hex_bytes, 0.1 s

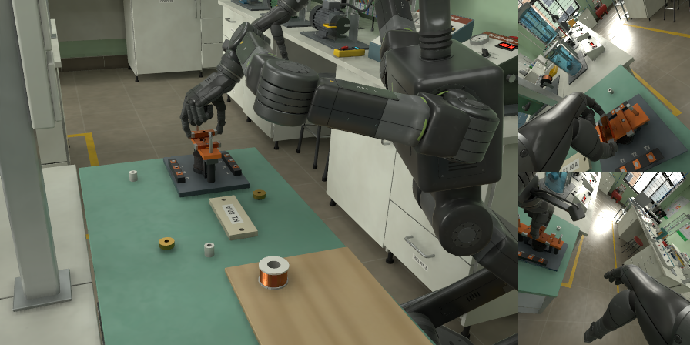R 20 337 1426, 0 100 0, -100 0 0, 96, tips 15 -12 123, 21 106 124, 4 106 125, -13 107 122, -28 104 102. L -118 443 1174, 0 100 0, 94 0 33, 36, tips 15 -10 124, 15 -80 125, 7 -44 66, -10 -41 58, -21 -40 53. Base. Camera 556, 1 42 91, 100 -2 0

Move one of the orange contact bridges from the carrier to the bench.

800800800800800800000800800800800800800800800800800800800800800800802801779800800800C6D8008008008008008008007F37FF8037F67EE800800800800800800
